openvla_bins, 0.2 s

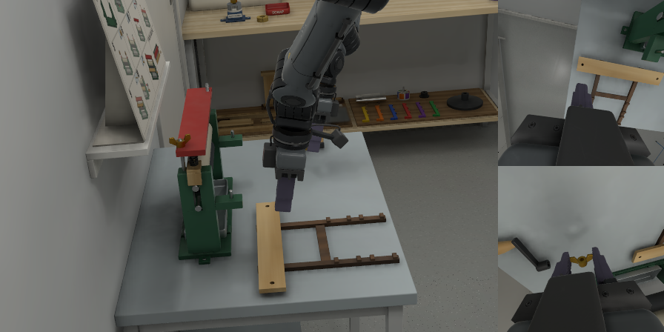R 157 -55 1899, -13 94 31, 1 32 -95, 42. L 62 69 1405, -9 89 44, -1 -45 90, 0. Base. Camera 1648, -9 -89 -45

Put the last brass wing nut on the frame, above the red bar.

102 110 115 89 174 137 88 128 128 128 128 128 128 0 128 128 128
